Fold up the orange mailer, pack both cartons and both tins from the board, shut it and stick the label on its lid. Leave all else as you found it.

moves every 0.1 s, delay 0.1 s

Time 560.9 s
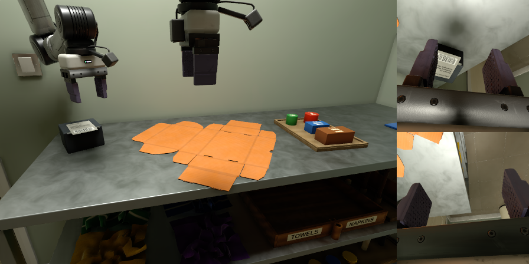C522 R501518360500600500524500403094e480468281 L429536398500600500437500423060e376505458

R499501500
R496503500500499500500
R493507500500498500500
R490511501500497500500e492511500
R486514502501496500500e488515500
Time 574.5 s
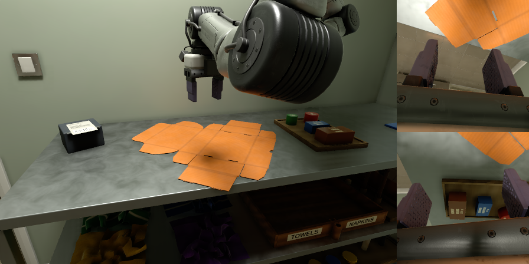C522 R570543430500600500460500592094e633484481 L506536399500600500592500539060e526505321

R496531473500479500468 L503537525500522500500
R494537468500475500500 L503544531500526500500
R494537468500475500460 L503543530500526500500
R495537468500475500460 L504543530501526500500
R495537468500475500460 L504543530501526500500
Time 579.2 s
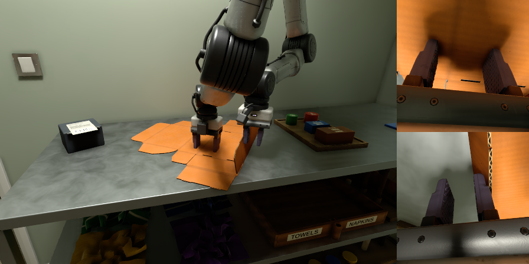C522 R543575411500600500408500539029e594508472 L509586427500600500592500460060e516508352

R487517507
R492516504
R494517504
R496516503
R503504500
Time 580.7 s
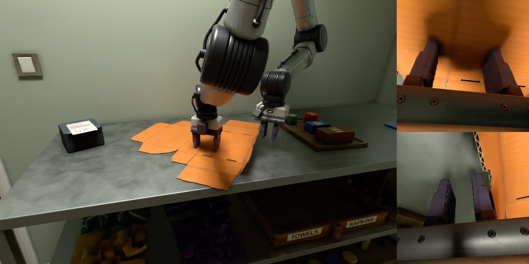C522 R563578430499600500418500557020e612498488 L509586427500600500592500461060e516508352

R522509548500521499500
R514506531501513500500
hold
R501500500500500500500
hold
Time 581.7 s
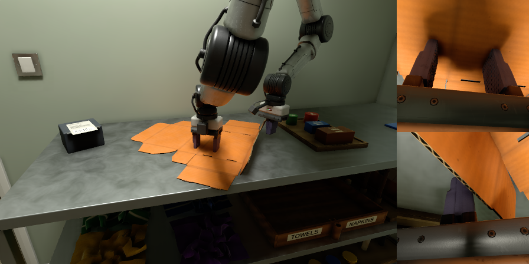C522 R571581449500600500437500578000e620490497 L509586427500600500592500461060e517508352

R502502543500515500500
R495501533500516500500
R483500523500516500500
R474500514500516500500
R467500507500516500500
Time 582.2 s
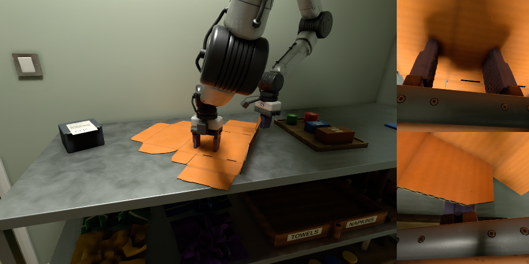C522 R569582467500600500461500592000e622485505 L509586427500600500592500461060e516508351

R466500503500516500500
R470500493500516500500
R474500482500516499500
R474500474500516500500
R474500472501516500500
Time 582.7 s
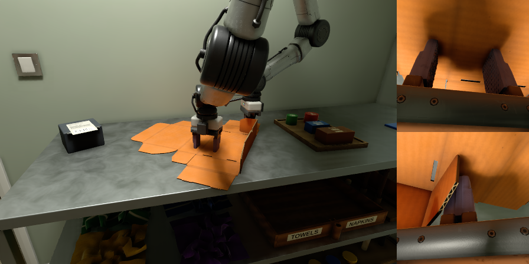C522 R552582465500600500490501600000e616493496 L509586427500600500592500461060e517508352

R480500473501515500500e489515468
R488500475500515500500
R499500478500516500500
R508500480500516500500
R513500483500516500500
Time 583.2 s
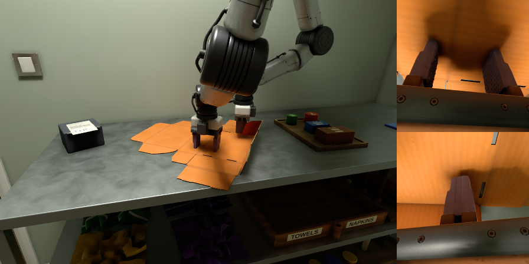C522 R543582452500600500520500598000e612500478 L509586427500600500592500461060e517509351

R512500487500515500500
R503499494500509500500
R492494502500503500512
R485479507
R484465509500500500528
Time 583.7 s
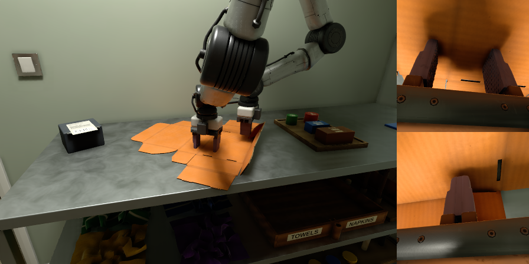C522 R545581447500600500539500592000e615499469 L509586427500600500592500461060e516509351

R486464516
R487472525500500500540
R483486534499499500500
R479500538498499500537
R476509541498500501500
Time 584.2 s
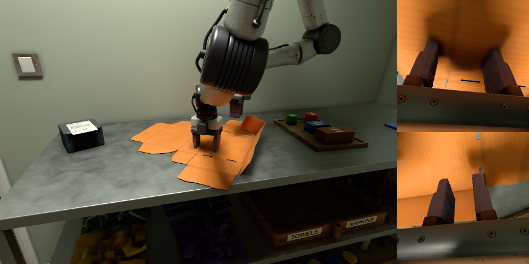C522 R537566457500600499539501592031e614499476 L509586427500600500592500461060e516509351

R476513541498500501534
R477516539
R479520533499500501500
R486531522
R494539512
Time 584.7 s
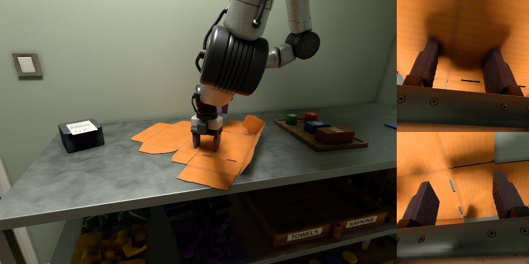C522 R524574478498600496539504592074e602503488 L509586427500600500592500461060e517509351

R499530504
R500515501500500500500
R501506500
R501504500
R501502500
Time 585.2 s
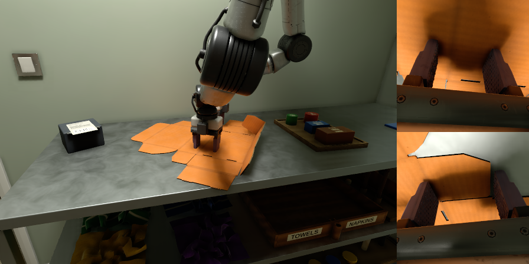C522 R522586481498600496539505592074e597505487 L509586427500600500592500461060e517509351

hold
hold
R499500497
R498500495
R498499494
R498499495
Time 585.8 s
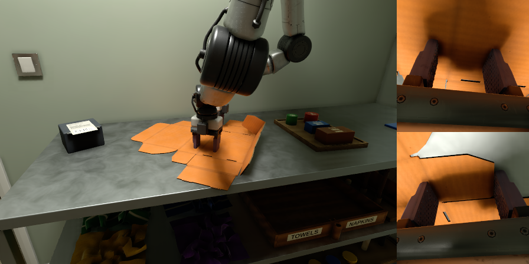C522 R521587480498600496539504592074e596505487 L509586427500600500592500461060e517509351

R498497494
R498493494
R498487492
R497481490
R495478486
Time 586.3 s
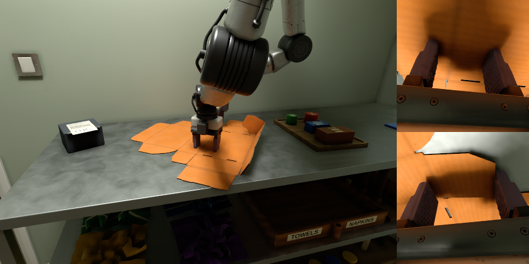C522 R521584480499600497539503592075e597505486 L509586427500600500592500461060e516508351

R494478485
R499483496
R505494509
R507517516
R505536511
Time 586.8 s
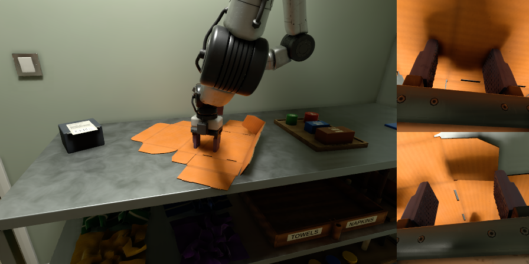C522 R521574478498600496539504592074e599504487 L509586427500600500592500461060e517509352

R501531500
R498513492
R497496491
R498485493500500500491
R497480490
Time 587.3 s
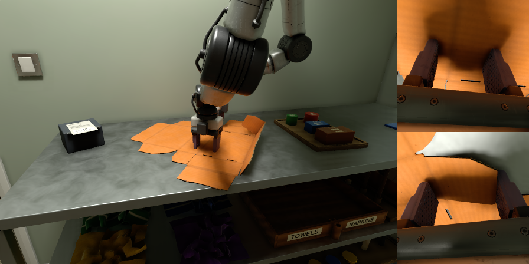C522 R521585479499600496539504592074e596505486 L509586427500600500592500461060e516508351

R496479488499500500480
R494480484
R493483480499500500480
R491489477500500500500
R490495474501500500486
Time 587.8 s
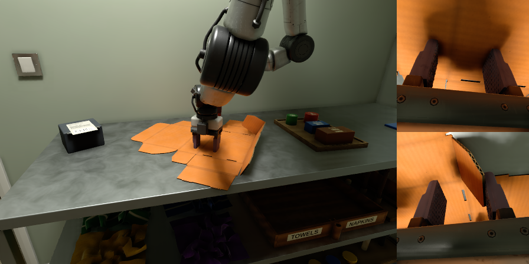C522 R518574473499600496539505592046e597505484 L509586427500600500592500461060e517509351

R489504474503500499500
R490512475504500498500
R491518478
R494522482
R496522489
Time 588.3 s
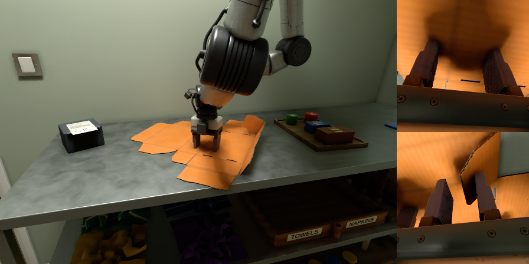C522 R513578459500600500539500592032e590509474 L509586427500600500592500461060e517509352

R499515493
R500492499e501499504
R502469502500500500504
R504454507
R505452509
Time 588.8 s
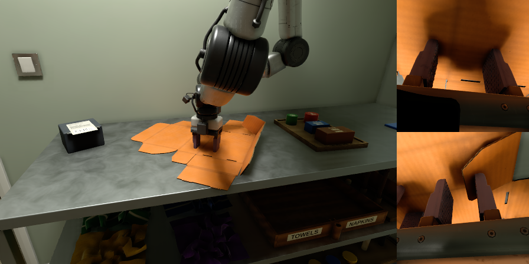C522 R511577456500600500539500592032e588509473 L509586427500600500592500461060e517508351

R504469508
R502489504
hold
hold
hold
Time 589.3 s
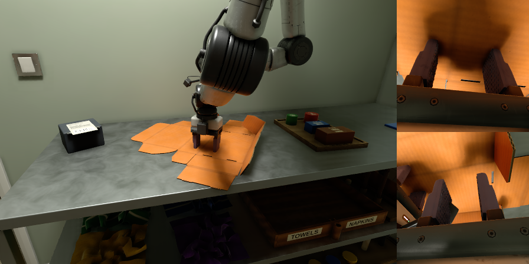C522 R512564459500600500539500592036e592508475 L509586427500600500592500461060e517508352

hold
hold
R516501514500500500509
R531501527499500500517
R539502534
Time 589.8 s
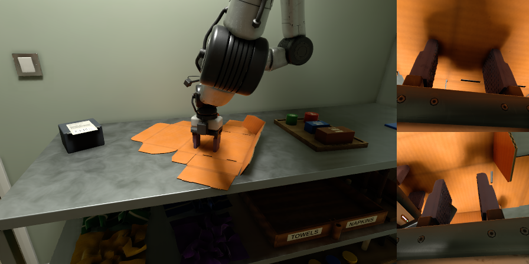C522 R514564461500600500539500592036e594507477 L509586427500600500592500461060e517508352

R537502532499500501525
R538505531
R539508530499500500524
R538512527499500500500
R538517525499500501512
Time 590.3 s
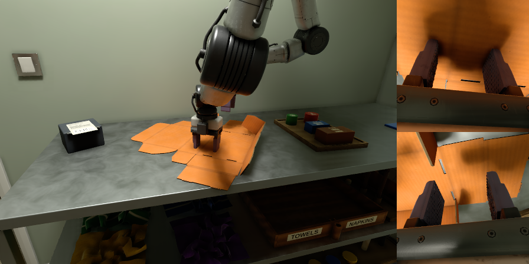C522 R535566478499600498539502592061e613497489 L509586427500600500592500461060e517508351

R537522522498500501500
R533526519
R522531512
R511533505
R503524501
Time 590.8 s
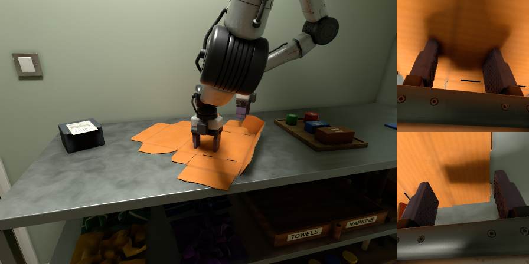C522 R552579489498600496539505592073e622489495 L509586427500600500592500461060e516508351

R501512500
R501506500
R501505500
hold
hold
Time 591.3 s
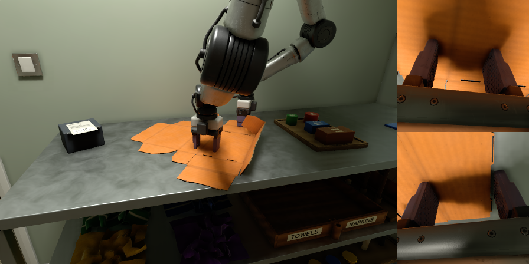C522 R553587489498600496539504592073e620492493 L509586427500600500592500461060e517508352

R499500497
R498499494
R498499493
R498499494
R498497494
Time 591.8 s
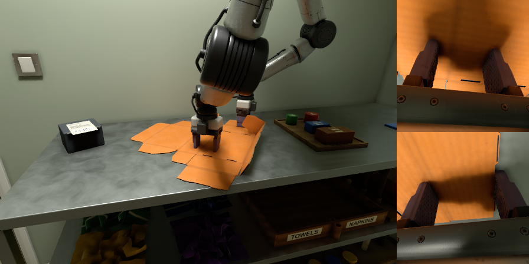C522 R553586488499600497539504592074e619492492 L509586427500600500592500461060e516508351

R498493493
R497488492
R497484490
R495481487
R494480483
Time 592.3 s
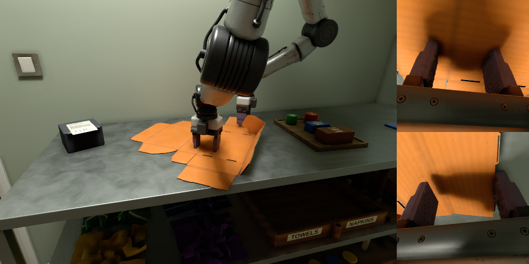C522 R552582487499600498539503592075e621491492 L509586427500600500592500461060e516508351

R492482481
R493487483
R500493499495500502500
R507502516494500503500
R509522521497500502500
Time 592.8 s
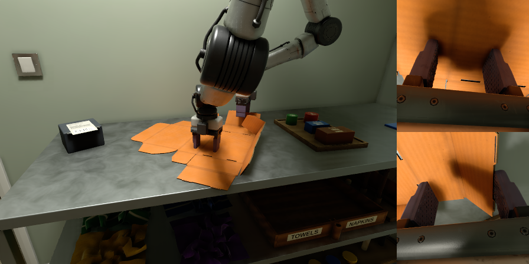C522 R550573483499600496539504592074e624489492 L509586427500600500592500461060e517508352

R506538511500499500500
R500530498499500500500
R497511492496500502500
R498493492493500503500
R497480491491500504500
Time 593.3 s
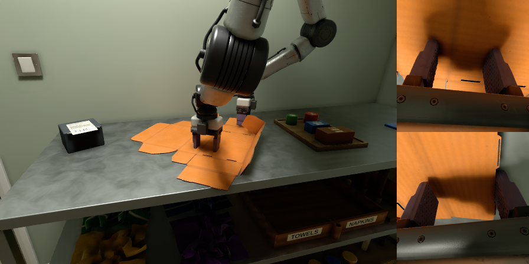C522 R552585488497600492539509592074e620491494 L509586427500600500592500461060e516508351

R496470488488500505500
R495464486486500506500
R494462484487500505500
R493463480492500503500
R490467473500499500500
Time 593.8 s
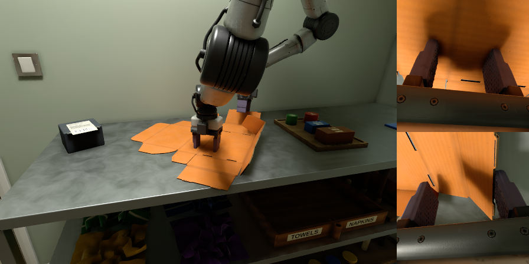C522 R550569483489595473538530588074e626484502 L509586427500600500592500461060e517508351

R488473468508499497500
R486479465513500495500
R485484464515500494500
R485491463515500493500
R486493464514500494500
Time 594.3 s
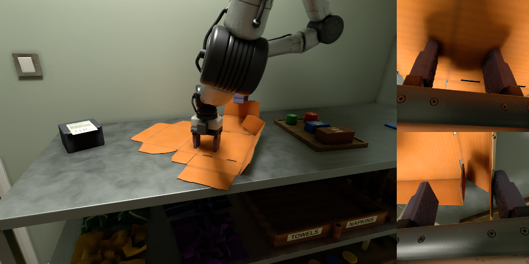C522 R544556467494599487538514591074e624490489 L509586427500600500592500461060e517508352

R490482475509500496500
R495472487
R499479497
hold
R501499501
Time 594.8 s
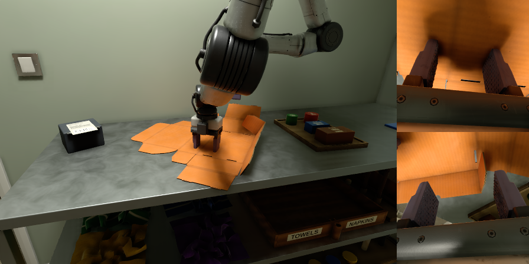C522 R539547456500600500539500592073e618497477 L509586427500600500592500461060e517508352

R501500500
R499502498500501500510 L503505498500500500496
R493516490 L506488496500499500500
R487530482500500500516 L511468492500498500481
R486539480 L517459485500495500500
R489542485 L525462479500493500471
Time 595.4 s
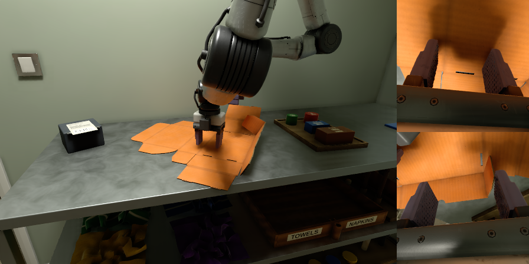C522 R536554452501600500539500592080e614499473 L512580425500600500592500462055e517508347

R495545492 L533468475500492500500
R498546496 L536473473500491500479
R499546500 L537481471500489500500
R500543500 L539488468500489500489
R501531499 L540495465499489500500
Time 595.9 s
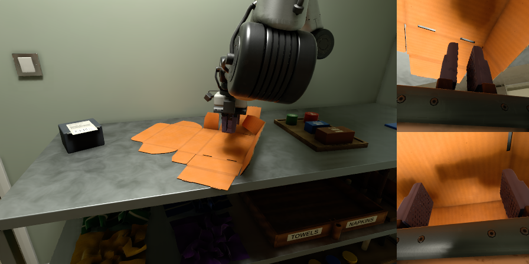C522 R533578448501600500539499592089e606504469 L528564412500600501597500477016e528508331

R500516499 L538502466499489500493
R500508501 L533516472500488500500
R500507501 L525529478500487500500e519494485
R500508501 L513541488500488500500
L503545496500489500500
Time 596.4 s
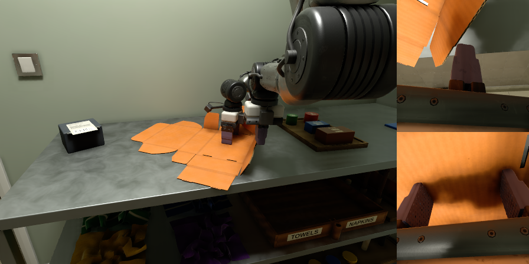C522 R533586447500600500539500592089e603505468 L547569396500600500600500499000e542504317

L499529500500493500500
hold
L499500499
hold
L497500497500499500500
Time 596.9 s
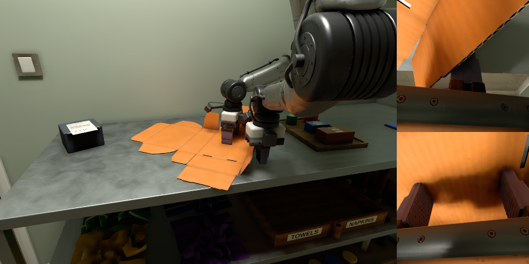C522 R533586447500600500539500592089e603505468 L548582395500600500600500509000e545505319

L488500485500494500500
L478501473500488500500
L473501472500484500500
L472500481500484500500
L472500496500484500500
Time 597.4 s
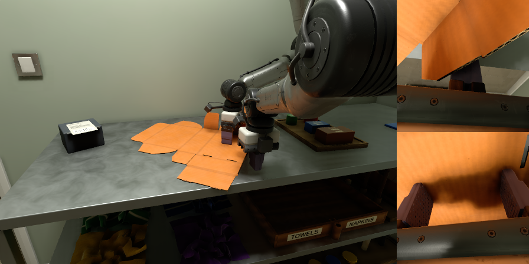C522 R533586447500600500539500592089e603505468 L540582386500600500597500524000e543502312

L470500509500484500500
L471500519500484500500
L473500522500484500500
L483500527500484500500
L493499532500484500500
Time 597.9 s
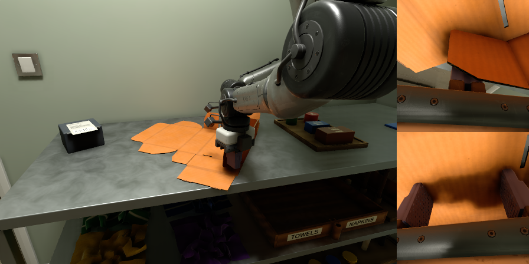C522 R533586447500600500539500592089e603505468 L526582391500600500585500552000e541504317

L501499537500484500500e508511534
L502500538500484500500
L504500534500484500500
L509500526500485500500
L515500516500485500500
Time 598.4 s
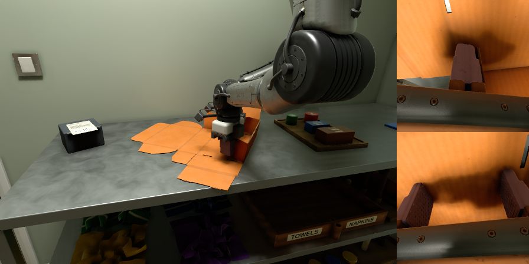C522 R533586447500600500539500592089e603505468 L525582410500600500566500575000e546509335

L519499508500484500500
L520500503500484500500
L516500502500485501500
L504498502500491501500
L492494505500497500512
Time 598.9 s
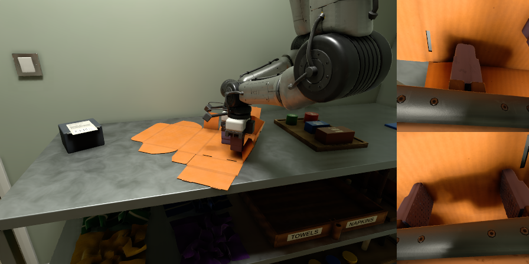C522 R533586447500600500539500592089e603505468 L534582415500600500541500591000e557509341

L483479506
L481465506500500500528
L478463499e489501495
L472471492500500500540
L464487488500501500540
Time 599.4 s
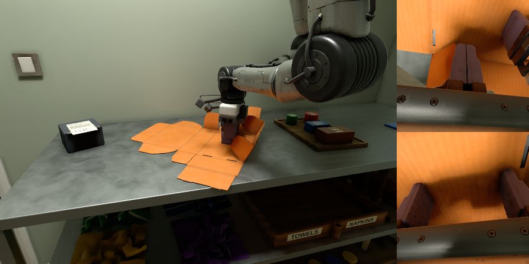C522 R533586447500600500539500592089e603505468 L526570417500600500539500592004e555509342

L457500488501500499540
L453509489502500499537
L453512490502500499540
L455516490502500499534
L461520491
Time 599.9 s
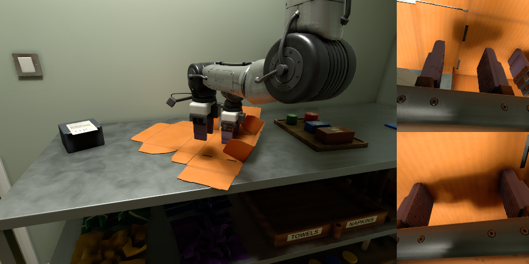C522 R533586447500600500539500592089e603505468 L504569412501600503539497592049e542510339

L473531493501500500500
L486539497
L495530498
L499514500
L500506499
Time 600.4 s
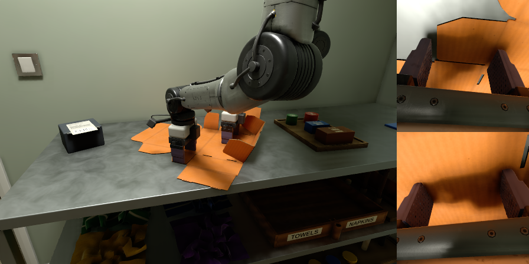C522 R533586447500600500539500592089e603505468 L492585409502600504539495592074e533511343

L500504499
L499503499
hold
hold
L500500503
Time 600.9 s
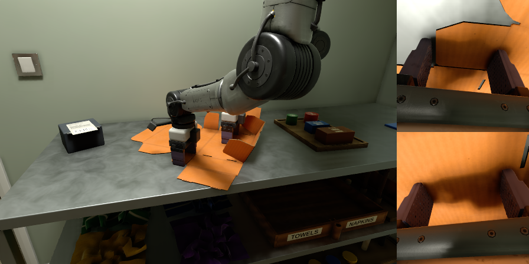C522 R533586447500600500539500592089e603505468 L492587409502600504539496592074e533511344

L501500506
L501499508
L501499506
L501497506
L502493506
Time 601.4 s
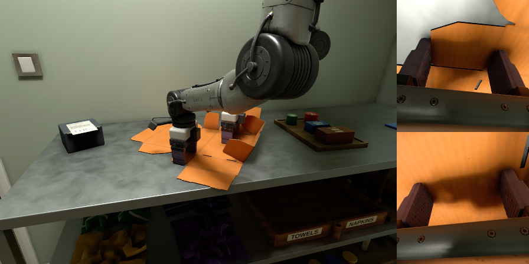C522 R533586447500600500539500592089e603505468 L492587410502600503539496592075e533511345

L503486507
L504480509
L506477513e501500499
L506477514
L502483503
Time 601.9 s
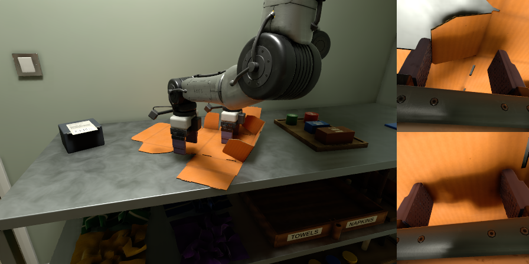C522 R533586447500600500539500592089e603505468 L493577413501600503539497592075e534511344

L496494489
L493517483
L496536489
L500530500
L503512507
